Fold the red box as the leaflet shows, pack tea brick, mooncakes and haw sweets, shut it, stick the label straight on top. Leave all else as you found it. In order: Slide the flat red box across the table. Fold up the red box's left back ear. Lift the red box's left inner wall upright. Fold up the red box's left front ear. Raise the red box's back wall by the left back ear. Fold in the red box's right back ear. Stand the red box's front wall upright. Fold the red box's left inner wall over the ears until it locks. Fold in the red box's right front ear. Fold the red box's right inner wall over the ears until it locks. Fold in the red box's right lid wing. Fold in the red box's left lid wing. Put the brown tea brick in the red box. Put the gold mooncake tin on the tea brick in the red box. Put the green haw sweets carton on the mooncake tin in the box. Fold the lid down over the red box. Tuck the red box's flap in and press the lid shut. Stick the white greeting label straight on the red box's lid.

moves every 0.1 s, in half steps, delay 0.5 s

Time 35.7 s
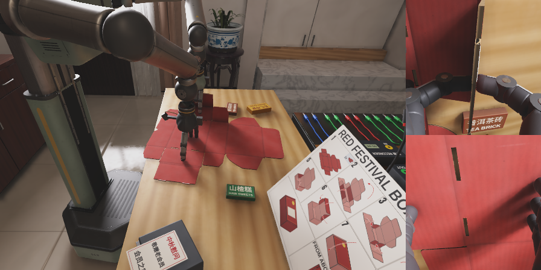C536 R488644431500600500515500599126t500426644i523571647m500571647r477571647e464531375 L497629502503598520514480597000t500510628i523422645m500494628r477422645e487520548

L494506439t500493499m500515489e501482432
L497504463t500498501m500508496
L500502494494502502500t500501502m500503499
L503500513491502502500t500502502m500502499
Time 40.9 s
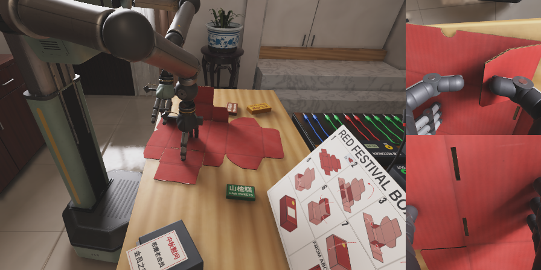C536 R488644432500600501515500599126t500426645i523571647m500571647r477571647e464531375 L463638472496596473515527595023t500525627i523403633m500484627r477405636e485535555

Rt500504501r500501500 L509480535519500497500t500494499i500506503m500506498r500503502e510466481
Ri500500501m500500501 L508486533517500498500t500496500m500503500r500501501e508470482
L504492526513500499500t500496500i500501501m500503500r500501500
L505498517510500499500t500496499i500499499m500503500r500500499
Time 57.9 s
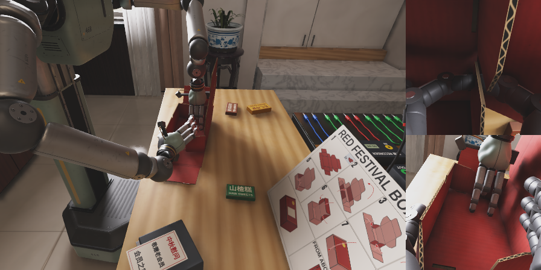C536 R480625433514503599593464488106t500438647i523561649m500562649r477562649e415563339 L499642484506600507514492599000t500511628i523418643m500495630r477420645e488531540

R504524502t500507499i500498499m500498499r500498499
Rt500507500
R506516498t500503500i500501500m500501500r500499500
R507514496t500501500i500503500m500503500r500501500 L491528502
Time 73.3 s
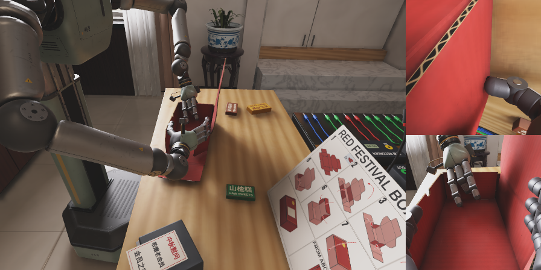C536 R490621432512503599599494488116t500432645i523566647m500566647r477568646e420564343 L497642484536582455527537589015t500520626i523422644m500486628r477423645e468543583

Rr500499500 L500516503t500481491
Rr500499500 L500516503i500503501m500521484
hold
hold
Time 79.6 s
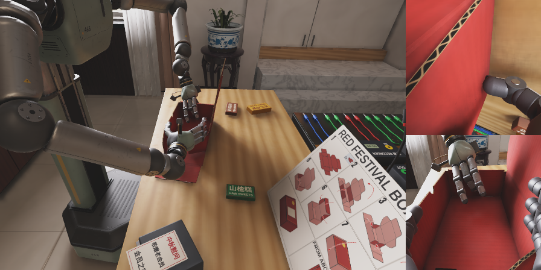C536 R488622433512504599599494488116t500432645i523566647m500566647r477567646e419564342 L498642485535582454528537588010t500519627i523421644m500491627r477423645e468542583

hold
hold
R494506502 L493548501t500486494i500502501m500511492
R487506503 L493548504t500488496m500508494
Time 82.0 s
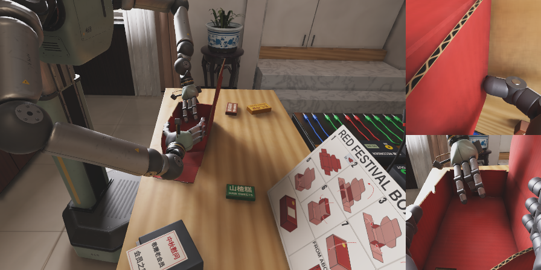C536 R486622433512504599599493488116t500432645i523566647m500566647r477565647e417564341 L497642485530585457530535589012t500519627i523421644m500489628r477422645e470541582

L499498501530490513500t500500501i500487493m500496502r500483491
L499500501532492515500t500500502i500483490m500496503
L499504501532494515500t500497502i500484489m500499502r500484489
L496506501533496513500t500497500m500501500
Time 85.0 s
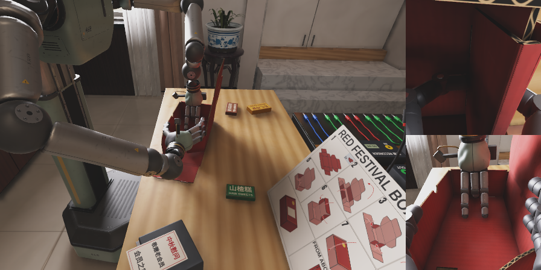C536 R486622433512504599599493488116t500432645i523566647m500566647r477566646e417564341 L496644487509599511517488598005t500514628i523396628m500490629r477399631e488534540

hold
R487494474499506493500t500498500i500503500m500503500r500502500 L498520504
R477486443495512483500i500502500m500502500
R472488423493508480500t500495500i500505500m500504500r500505500e458458465
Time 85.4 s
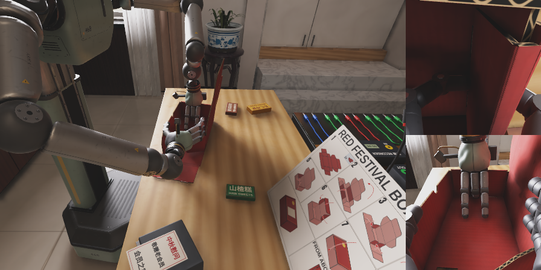C536 R486622433512504599599493488116t500432645i523566647m500566647r477566646e417564341 L496644487509599509517490598004t500513628i523397629m500491628r477400632e488535542

R476502422487502485500t500498500i500501500m500501500r500501500
R489516427482500500500t500496500i500504500m500504500r500503500
R498526443478502517500t500499500i500501500m500501500r500499500 L498522504
R505538466474504525500t500497500i500503500m500503500r500503500
R509546489473504527500t500499500i500501500m500501500r500501500
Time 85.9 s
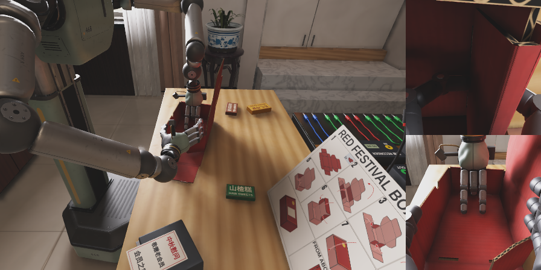C536 R484621427517505598598486484120t500431645i523568647m500568647r477568647e412561338 L496644487509599509517490598004t500513628i523397629m500491628r477400631e488535542

R512548513476504524500t500498500i500502500m500502500r500503500
R513544526480506520500t500501500i500499500m500499500r500499500
R510528526489504512500
R505510517t500503501
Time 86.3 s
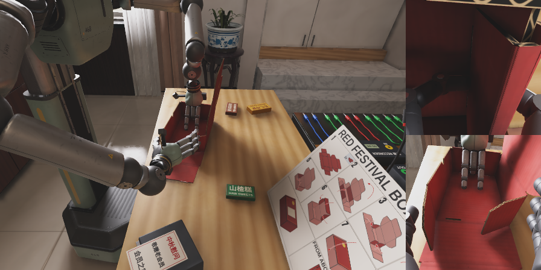C536 R481624411518518597597484484126t500427645i523572647m500572647r477572647e408553333 L496644487509599509517490598004t500513628i523397629m500491628r477400631e488535542

R503502513499500501500t500501501i500496500m500497500r500497500
R502500511t500507503i500498501m500497501r500498501
R502498511t500518505i500492503m500492503r500492503
R502498511t500523505i500491503m500491503r500491503
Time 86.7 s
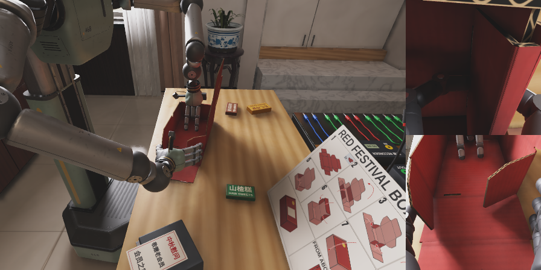C536 R483635412517537591598499482126t500425644i523574647m500573647r477574647e412552334 L496644487509599509517490598004t500513627i523397629m500491628r477400631e488535542

R504498510t500529504i500486503m500487503r500486503
R504500510t500525502i500489502m500489502r500489502
R502500509t500515500i500494501m500493501r500494501
R502500509t500502498i500500499m500499499r500500499
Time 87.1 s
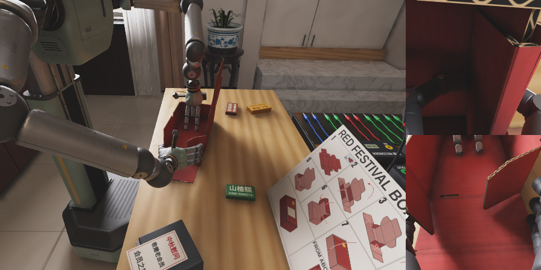C536 R484637415516539591598501482125t500427645i523570647m500570647r477570647e414553335 L496644487509599509517490598004t500513627i523397629m500491628r477400631e488535542

R502500509t500494498i500503498m500503498r500503498
R501498507t500490497i500504497r500503497
R501498507t500490497m500503498
R501500507t500494497i500500498m500500498r500500498
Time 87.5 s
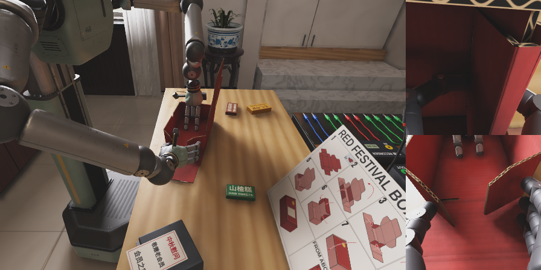C536 R484636417516539591598501482089t500451650i523557650m500558650r477558650e414554335 L496644487509599509517490598004t500513627i523397629m500491628r477400631e488535542

R501500507t500498498i500498499m500498498r500498499
R501500507t500501499i500497499
R501498507t500502500i500497500m500498500r500498500
R501498507t500502500i500498500m500498500r500498500
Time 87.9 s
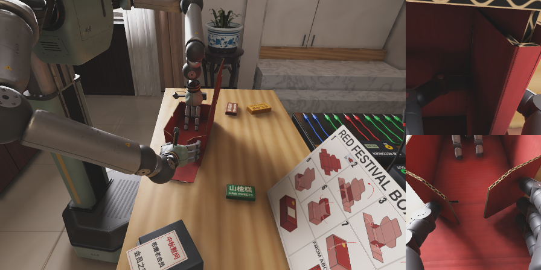C536 R484636418516539591598501482089t500451649i523558649m500558649r477558649e415554336 L496644487509599509517490598004t500513627i523397629m500491628r477400631e488535542

R501500507t500502500
R502500509i500499500
R502500511t500502500i500498500m500498500r500498500
R502500511t500502500
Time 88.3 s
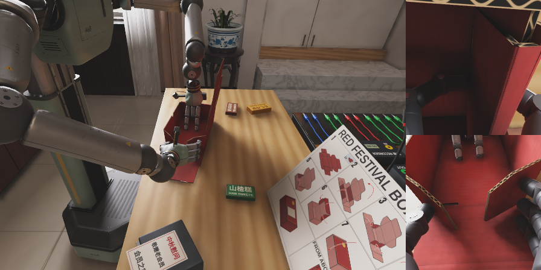C536 R484637419516539591598501482093t500446646i523557647m500556647r477557647e415555336 L496644487509599509517490598004t500513627i523397629m500491628r477400631e488535542

R502500514t500502500
R502500514t500503500i500498500m500498500r500498500
R502500517t500504500i500497500m500497500r500497500
R502500520t500505500i500497500m500497500r500497500
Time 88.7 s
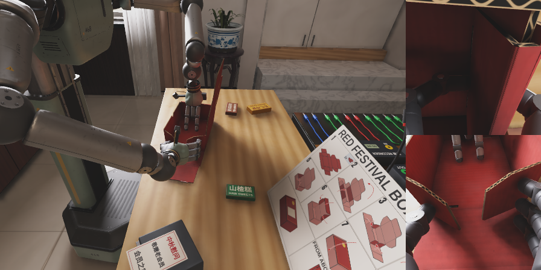C536 R485636421516539591598501482090t500447646i523555647m500555647r477555647e415555336 L496644487509599509517490598004t500513627i523397629m500491628r477400631e488535542

R505500533t500506500i500496500m500496500r500496500e515504508
R507500542t500506500i500495500m500496500r500496500e521506511
R506500537t500507500i500495500m500495500r500495500
R503500521t500508499i500495500m500495500r500495500
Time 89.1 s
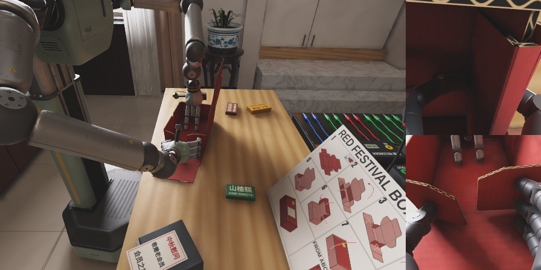C536 R485636423516539591598501482086t500449646i523553647m500553647r477553647e416556337 L496644487509599509517490598004t500513627i523397629m500491628r477400631e488535542

Rt500508499i500495500m500494500r500494500
Rt500508499i500495500m500494500r500494500
R501500501t500510498i500491499m500491499r500491499
Rr500492499
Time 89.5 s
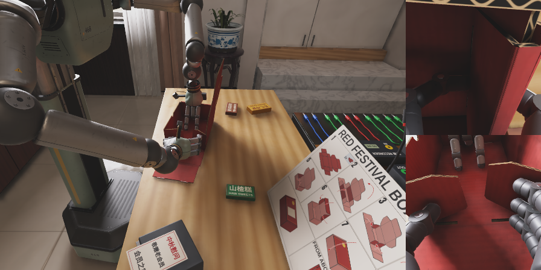C536 R486636429516539591598501482077t500454646i523549647m500549647r477549647e419556338 L496644487509599509517490598004t500513627i523397629m500491628r477400631e488535542

Rt500506499
Rt500499500i500500501m500500501r500499500
Rt500494501i500503500m500503500r500503500
R501500501t500491501i500504500m500504500r500505500
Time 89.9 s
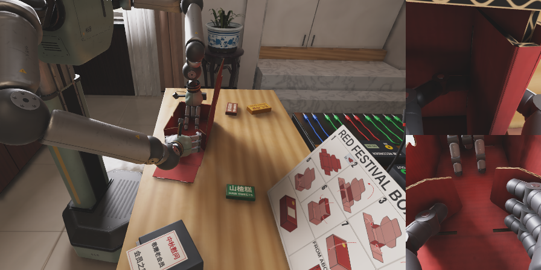C536 R486636431516539591598501482063t500463645i523543647m500543647r477543647e420557339 L496644487509599509517490598004t500513627i523397629m500491628r477400631e488535542

Rt500491501i500505500m500504500
Rt500492501m500503500r500504500
Rt500493500i500504500
Rt500494500i500504500m500502500
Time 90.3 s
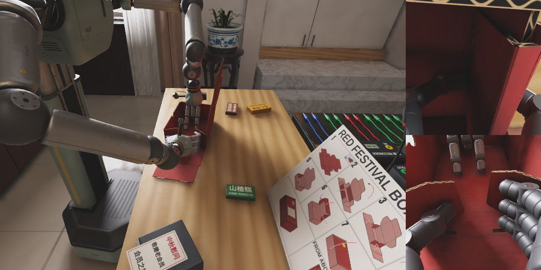C536 R487636431516539591598501482049t500470643i523536646m500537646r477536646e420557339 L496644487509599509517490598004t500513627i523397629m500491628r477400631e488535542

Rr500502500
hold
R501500504t500496500i500503500m500502500r500502500
R502500509t500498500i500502500m500501500r500500501
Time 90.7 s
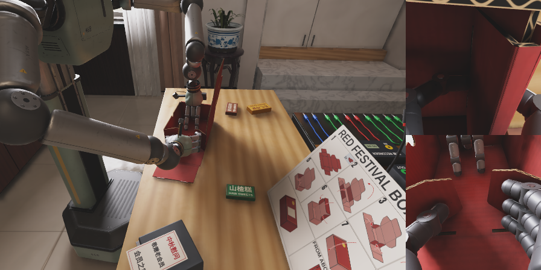C536 R487636431517539591598501482061t500462644i523539646m500541646r477541646e420557339 L496644487509599509517490598004t500513627i523397629m500491628r477400631e488535542

R502500511t500495500i500504500m500503500r500502500
R501500513t500498501i500501501m500499500r500499500
R501500513t500494501i500505501m500503500r500503500
R502500511t500497501i500502501m500501500r500501500
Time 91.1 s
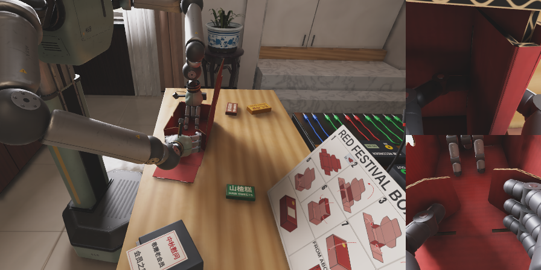C536 R487636431517539591598500482066t500459644i523541646m500542646r477543646e420557339 L496644487509599509517490598004t500513627i523397629m500491628r477400631e488535542

R502500511t500494500i500506500m500504500r500504500
Rt500496500i500504500m500501500r500501500
R501498507t500492500i500508500m500504500r500504500
Rt500495500i500505500m500501500r500502500
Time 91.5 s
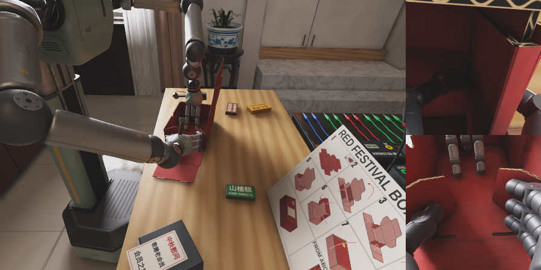C536 R487636433516539591598501482071t500456644i523543646m500544647r477544647e420558339 L496644487509599509517490598004t500513627i523397629m500491628r477400631e488535542

R501500504t500492500i500508499m500505500r500505500
R501500504t500495500i500505499m500502500r500502500
R501500504t500492499i500508499m500505500r500505500
R501500504t500495499i500505499m500501500r500501500
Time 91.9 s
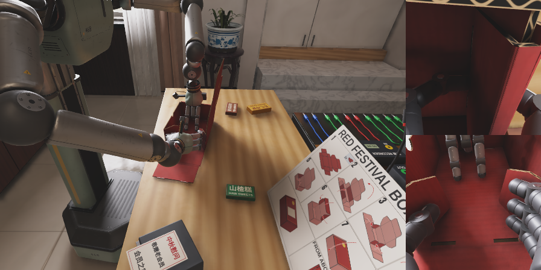C536 R487636435516539591598501482076t500452645i523546647m500546647r477546647e421558340 L496644487509599509517490598004t500513627i523397629m500491628r477400631e488535542

R501500504t500493499i500508499m500504500r500504500
R501500504t500496499i500504499m500501500r500501500
Rt500493499i500507499m500505500r500504500
R500498500t500496500i500504500m500502500r500502500
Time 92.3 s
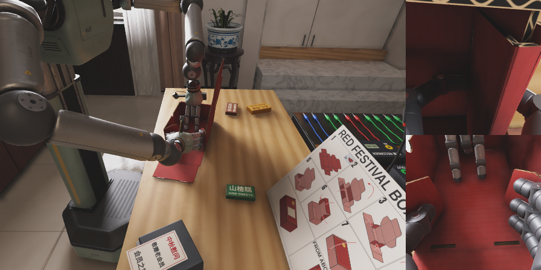C536 R487636436517539591598501482085t500447645i523551647m500549647r477550647e421559340 L496644487509599509517490598004t500513627i523397629m500491628r477400631e488535542

R500498497t500493500i500507500m500505500r500505500
R500500494t500497500i500504500m500501500r500502500
Rt500496499i500504499m500502500r500502500
R500500497t500502500i500502500m500499500r500499500
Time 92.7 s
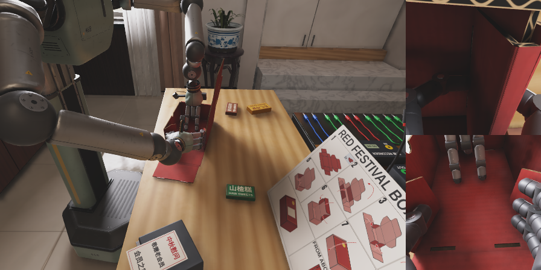C536 R488636436517539591598501482092t500442645i523556646m500552647r477553647e421559341 L496644487509599509517490598004t500513627i523397629m500491628r477400631e488535542

R499500496t500505501i500496500r500498500
R499500496t500510501m500497500r500497500
Rt500521501i500491501m500491501r500491501
R499500493t500533498i500486501m500484501r500485501
